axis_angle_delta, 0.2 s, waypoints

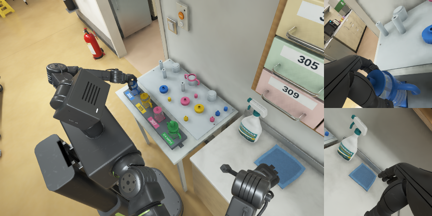R 376 -425 314, 0 0 -100, 100 0 0, 81, tips 13 -10 103, 18 89 104, 3 90 105, -11 90 102, -24 88 86. L 365 440 81, 0 0 -100, -82 -57 0, 52, tips 13 -6 105, 20 -71 105, 5 -71 105, -9 -35 47, -18 -35 43. Base. Camera 101 -452 1009, 26 54 -80, 79 -60 -15

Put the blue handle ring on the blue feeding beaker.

right position: 0.0 0.0 0.0
left position: 0.0 0.0 -0.3; gripper: 3.8; thumb: 0.1 -2.4 -0.3; index: -0.1 1.3 -0.1; middle: 0.0 1.2 -0.2; ring: 0.0 0.0 0.0; little: 0.0 0.0 0.0
base: 0.0 0.0 0.0
